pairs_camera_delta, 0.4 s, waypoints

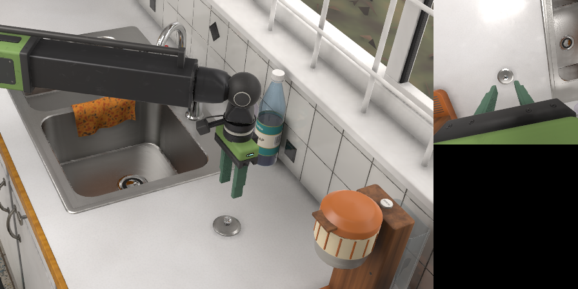R 32 91 1485, -9 79 61, -47 -57 67, 44. Camera 1283, 9 -79 -61

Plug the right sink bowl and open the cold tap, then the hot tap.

position x=-9 y=+85 z=+66
